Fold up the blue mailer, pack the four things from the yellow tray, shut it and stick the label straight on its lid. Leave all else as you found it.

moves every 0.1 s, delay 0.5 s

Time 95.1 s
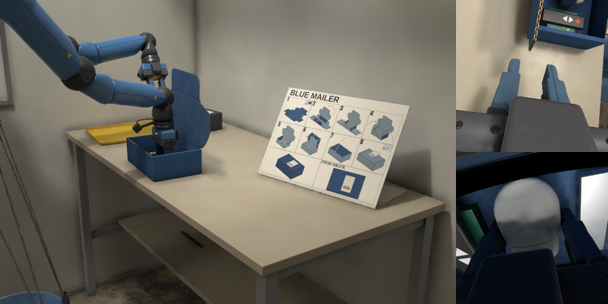C517 R448642674500600500548500412067e397554620 L439595734525582448412496452030e361548715

R506456490499490498500
R513466481499481495500
R517476476499476494500
R519482474499474493500
R520485473499473493500
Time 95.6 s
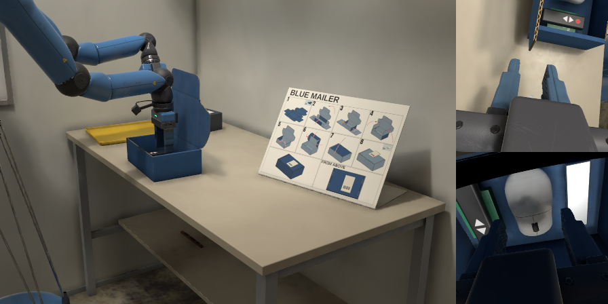C517 R449621674500600500549500413067e393558616 L439595734525582448412496452030e361548715

R520485474499473493500
R519485475499473493500
R518485475500473493500
R518486475500473493500
R519485475499473493500
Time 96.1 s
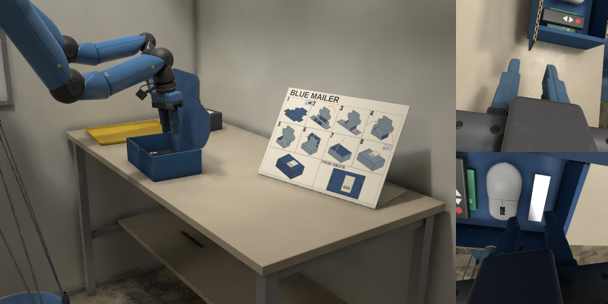C517 R457609663510599502578493437030e392561610 L439595734525582448412496452030e361548715

R519485475499473493500
R519485476499473493500
R518485476499473493500
R518486477500473494500
R521490483499476500500
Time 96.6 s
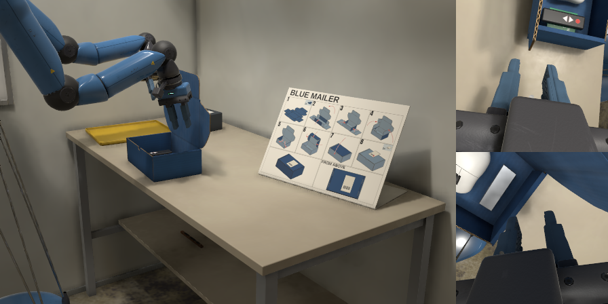C517 R468600648521597510597480489030e391565601 L439595734525582448412497452030e361548715

R523495492497481507500
R522501502496489513500
R519506509496495516500
R516506512495498516500
R514505512495500515500
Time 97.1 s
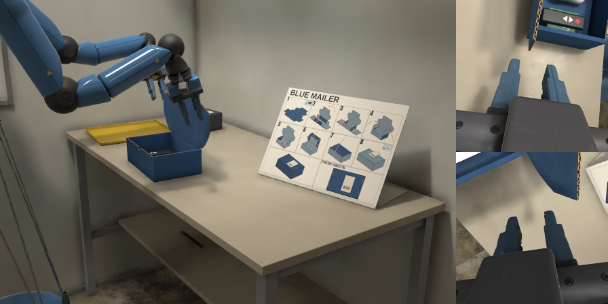C517 R479592636522595521589471537030e396564595 L438595734525582448412497452030e361548715

R508502507497500510500
hold
hold
hold
R494500509 L505499490501500499500
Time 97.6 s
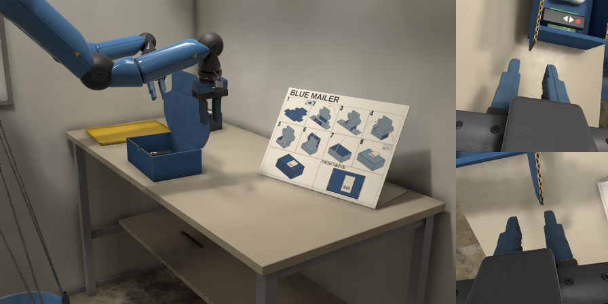C517 R489595639495599515588497548030e415550601 L439595734525582448412496452030e361548715

R488500518501501498500 L511500480501500498500
R486500521 L513501475501501498500
R487500519501500498500 L511500477
R492499512 L507499485
L502499495500500499500
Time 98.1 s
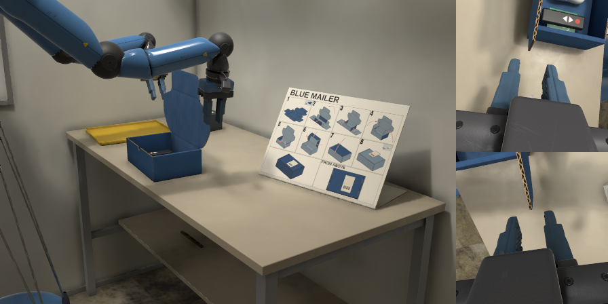C517 R489595642489598514588503548030e421544604 L439595732525582449412497452030e361549714

hold
R500500500500501500470 L500500501500500500470
hold
hold
hold
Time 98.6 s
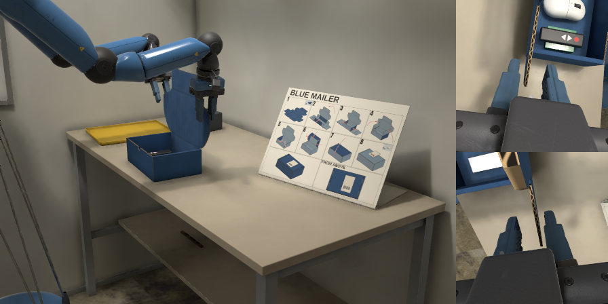C517 R484595650492599515588500548030e416547607 L444595723526582449412499453030e362551710

hold
hold
hold
hold
R495499498500510500500 L496499496500490500500
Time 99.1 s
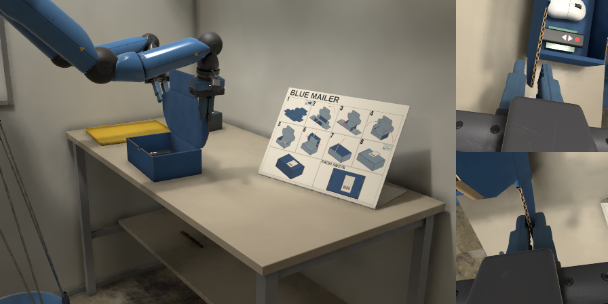C517 R484595650492599515588500547007e416547607 L444595723527582449412500453012e362551709

R491499497500520500500 L492499493500479500500
R489499497500523500500 L489499491500476500500
R488500497501524500500 L490500490500476500500
R488500499501525500500 L492500489500476500500
R488500501501524500500 L493500489500476500500
R488500502501524500500 L494500488500476499500
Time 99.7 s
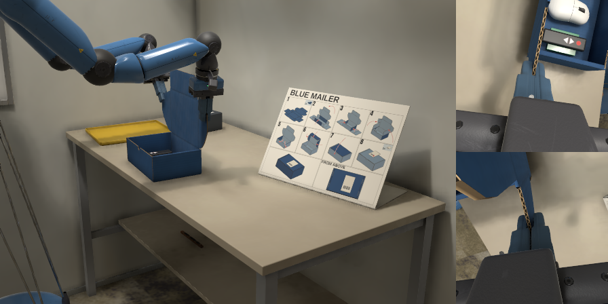C517 R483595649494599516593500537006e415548606 L444595723532582453417500444002e359553708

R488500502501524499500 L494500488500477499500
R488500503501524499500 L495500487500477499500
R488501504501524499500 L496501486500477498500
R488501505502524499500 L497501486500477498500
R488501505502523499500 L498501485499477498500
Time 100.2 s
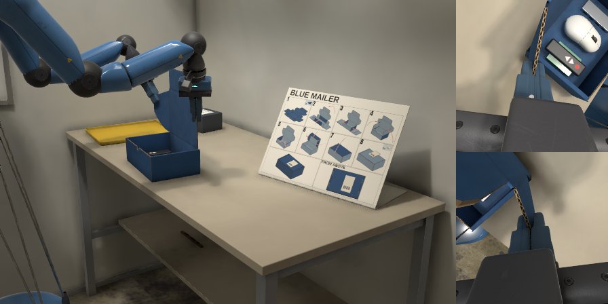C517 R477595648502598518600499493006e407556603 L439595718551582473451501413002e343565696

R489501506503523499500 L499501485499477497500
R489502506504524498500 L499502485500478496500
R489502506504524497500 L499502485500478495500
R488503506505522496500 L499503485500478494500
R486506504507519493500 L496507485502481491500
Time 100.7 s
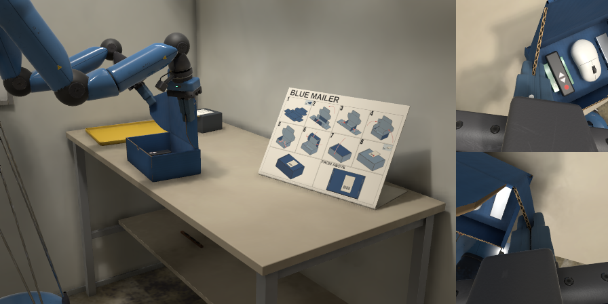C517 R470595649514598516584497445006e396562602 L436595711560580502500502400002e329571683

R484509501509515489500 L492510486504486486500
R483513496511509484500 L487514488507492482500
R483516493512503481500 L485517489509497481500
R485517493511501481500 L486518491510500482500
R488517494509500482500 L489518493509500483500
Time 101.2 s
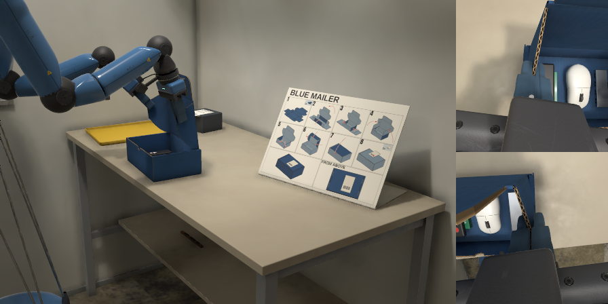C517 R465597652526595516556499417006e389566600 L435597704561574527539501408002e323572679

R491515495508499485500 L492517494508501486500
R493512497507499487500 L495514495507501489500
R495511498506500489500 L495513496505500491500
R495510498505500490500 L495512497505500491500
R495507498504499493500 L496509497503501494500
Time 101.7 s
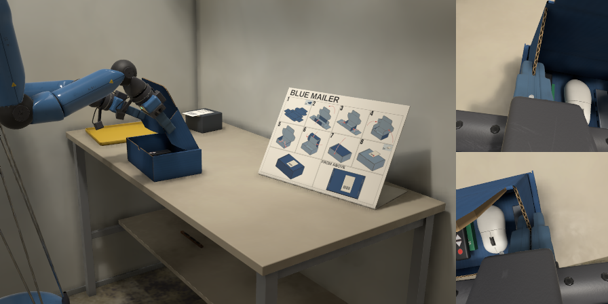C517 R457604649555578529545501411006e365573585 L429605699579543544549499413002e304573677

R497503500502499497500 L498505498501501498500
R500500501500500499500
R500500501
hold
hold
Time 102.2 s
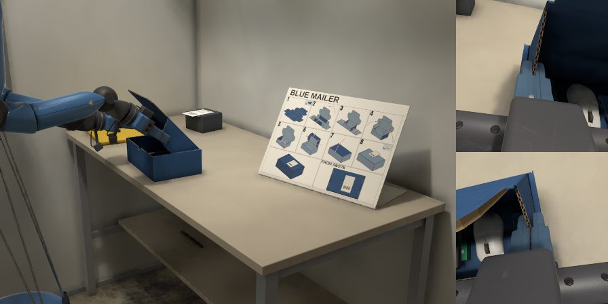C517 R454611648571560537546501411005e352573574 L426611697586520547549499413002e300572678

R500500501500500500511
hold
hold
hold
hold
hold
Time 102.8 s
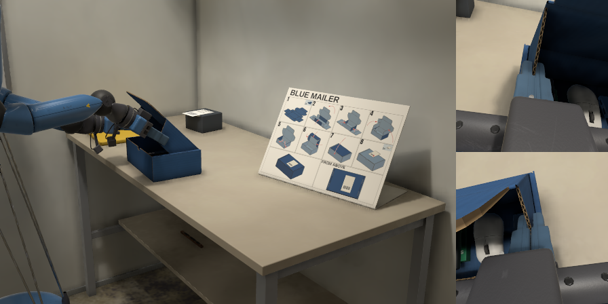C517 R453611647572559538546501411005e351573573 L426612697586518547548499412002e301572678

R495492494499500501500
R486478483498500504500
R490469475495500509500
R506467472491499515500
R516467478487493515524
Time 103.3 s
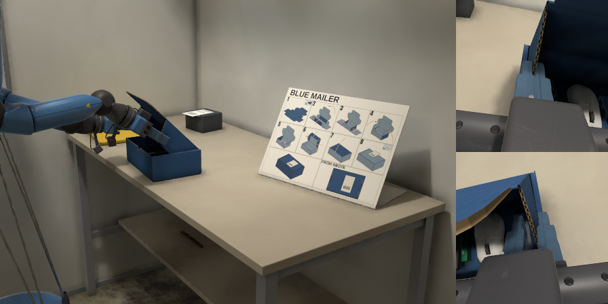C517 R453611648572559538546501411016e351573573 L426612697586518547548499412002e301572678

R516467491483485509500
R513468503481479504500
R511471510481476500500
R509473513482475498500
R507475514483475497500
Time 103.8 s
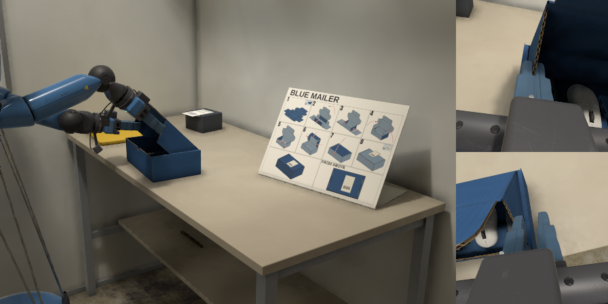C517 R452597637560573532547500412016e350572574 L425612697586519547548499412002e301572678

R505477516483475497524
R502479519483475498500
R495484526484474498500
R486492534486474498500
R479498541487474499500
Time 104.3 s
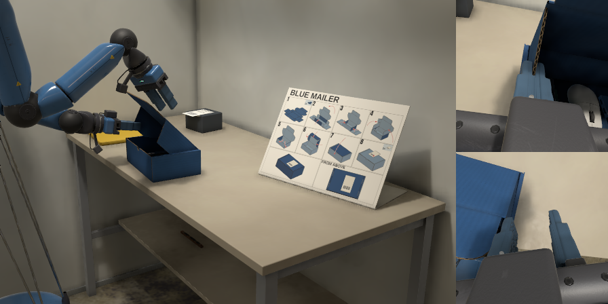C517 R458580641545585526581473447040e373572589 L425612697586519547548499412002e300572678

R475501544487475499500
R473503545487475499500
R472504545488475500500
R473508533491480500500
R475516514495488500500
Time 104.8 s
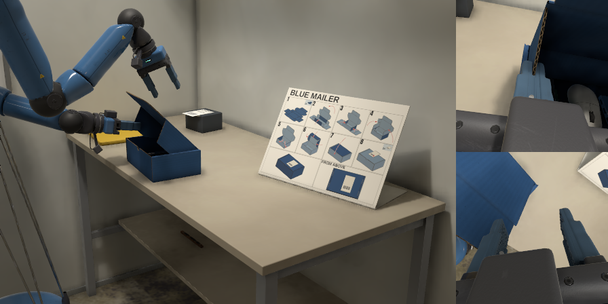C517 R454574654538590522592462496064e382568599 L425612697586519547548499412002e300572678

R478523499498495500500
R483526493
R489529494
R496533497
R503533501
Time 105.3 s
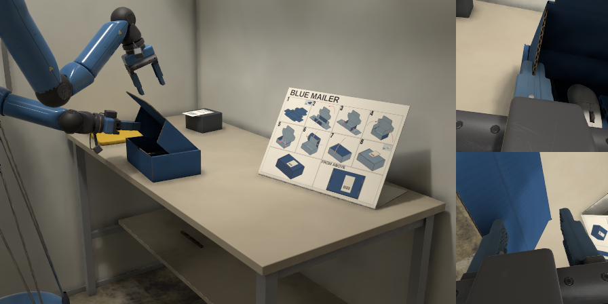C517 R439577675531594516584465542064e382564611 L425612697587519547548499412002e300572678

R510530505
R511521505
R507510503
hold
hold
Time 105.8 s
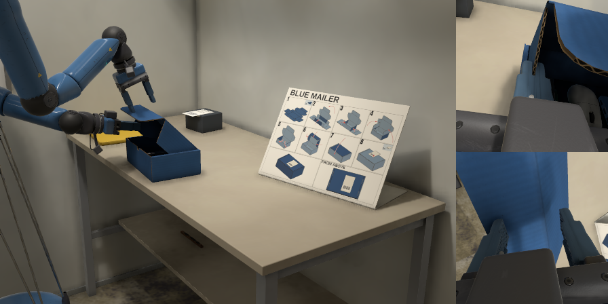C517 R433592673531594516583465545064e375569604 L425612697587518547548499412002e301572678

R499494499 L500501500499499500514
R497486498
R496482497 L500501500500500501500
R496483497 L497499500500500502540
R498490498 L484492499497500505540
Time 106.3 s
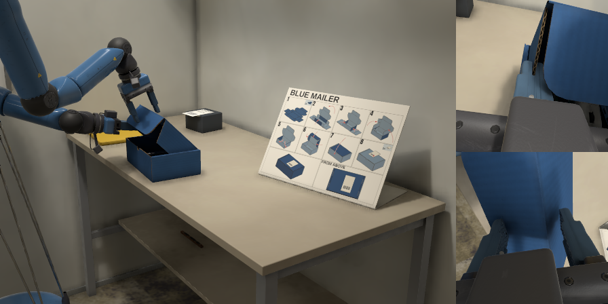C517 R436598675530594516583466545064e375569603 L425612697586519547548499412002e300572678

L473486499495500509540
L478487504494501512500
L490489511494503514500
L497489515494503514500
L499491514495504514500
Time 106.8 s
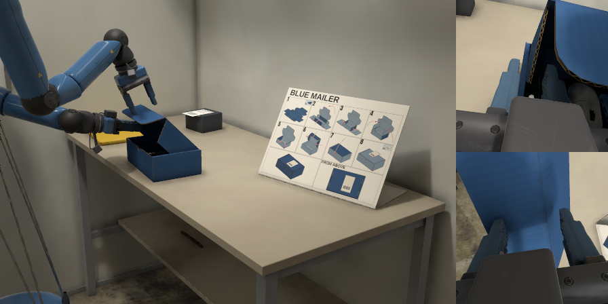C517 R434591674530594516583466544064e375569604 L423611697585523547548499413045e297572679

L501496509497508513500
L503499505499512510500
L504500504500514509500
L504502503501515510500
L505505502502520511500
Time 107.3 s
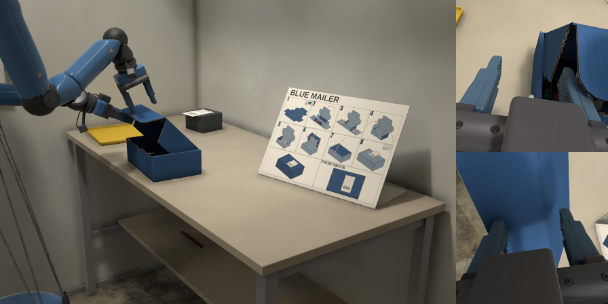C517 R434591674530594516583465544064e375568604 L416605702578548539544501410070e290571676

L506507501503525512500
L507508500504528513500
L507508499504530513500
L506509500504531513500
L506509501504531513500
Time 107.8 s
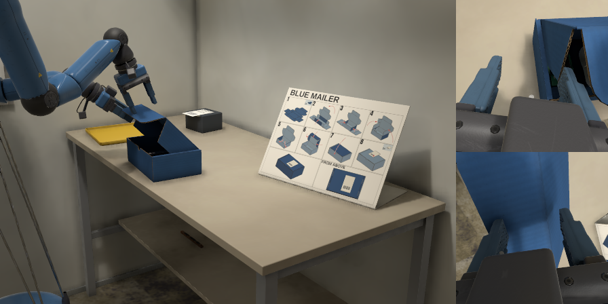C517 R434591674531594516583465544064e375568604 L418605705576562521521507403070e295571673

L506509501504531513500
L505509501504531514500
L504510502504530514500
L505511502504529513500
L510516499504525510500
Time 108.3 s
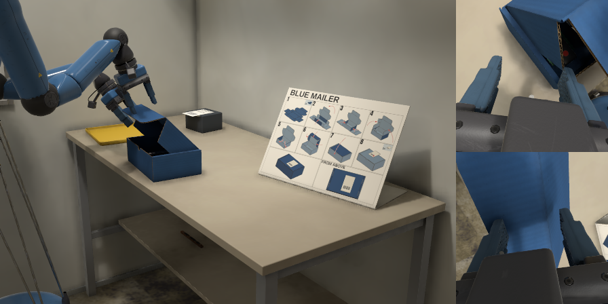C517 R434591674531594516583465544064e375568604 L421610705561578487465512407070e312573677

L516523496503518507500
L512523496501509504500
L505518498
L500511500501500500500
L499511500
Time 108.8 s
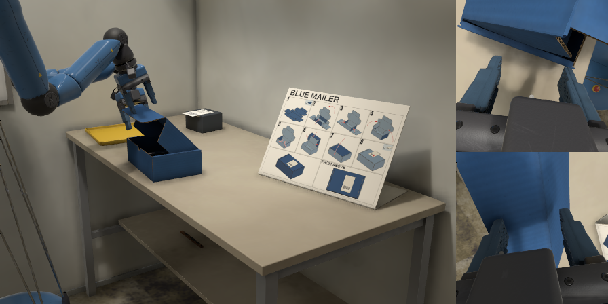C517 R434591674530594516583466544064e375568604 L425616706527591468418504442070e335569689

hold
hold
hold
R502514503
R504527504500501500500 L499511500
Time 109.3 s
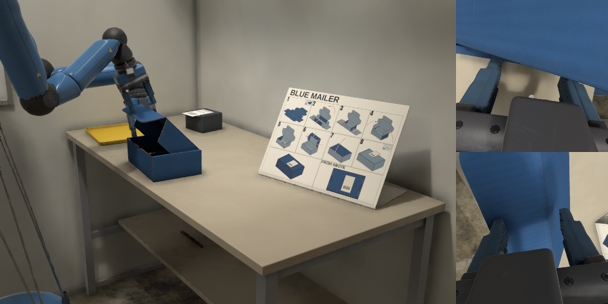C517 R433591673531594516583465544064e375568604 L429622704518592466412500453070e346565692

R506532505
R509531506
R511531507
R511531507
R506530504
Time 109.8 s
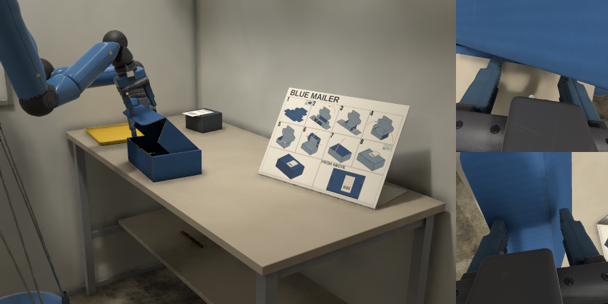C517 R434596674531594516583465544064e374569603 L429622704518592466412500453070e346565692

R498527499500501500509
R490518495
R484509492
R482510491
R482515491
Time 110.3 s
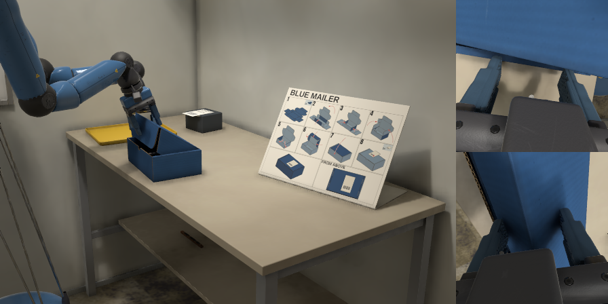C517 R437612676531594516583465543065e374569602 L429622704518592466412500453070e346565692

R485518492
R488518494
R492517496
R496515497
R499510499
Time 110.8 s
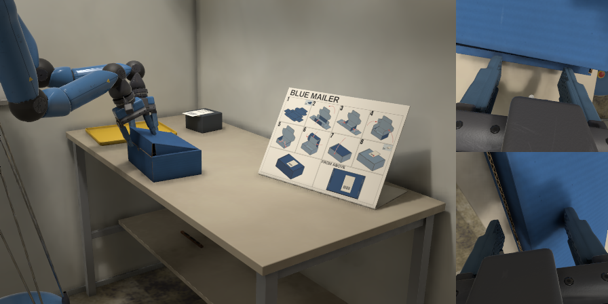C517 R429619672532594516583465543074e368571596 L429622704518592465411500454070e346565692

hold
hold
R496484496 L494492505502498501500
R493466492499501502460 L489475511502495502510
R495465485502509503460 L492471515501488501500
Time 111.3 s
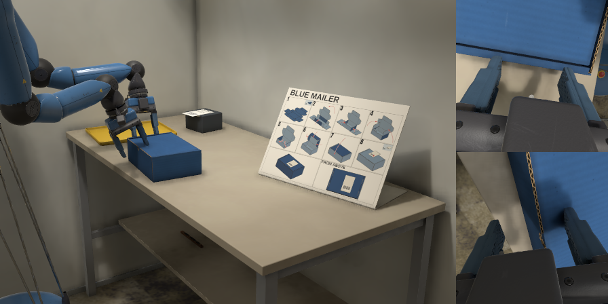C517 R425626670532593516583464543074e366572592 L429622704518592465411500454070e346565692

R495477475504518504460 L494478516501480501500
R497488469505523505460 L495486515501476502500
R500496468505525505460 L496491515501474502500
R502500469505526505463 L498493516501474502500
R502501470505526505500 L498494516500474502500
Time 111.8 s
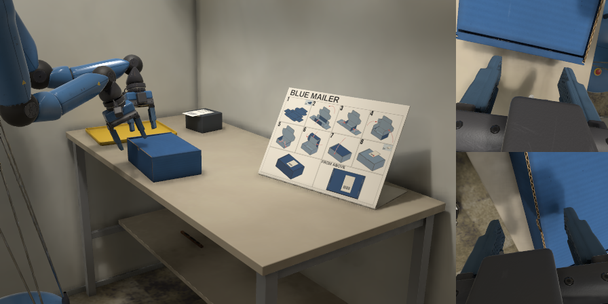C517 R424617668531594516585465541072e365573591 L427616708518593468414499449070e344566692

R500501470505525505500 L498494517500474502500
R500500469505525505500 L497493516500474502500
R500500469505526505500 L497493515501475502500
R500501469505526505500 L496493516501475502500
R500501470504525505500 L497493516501474502500
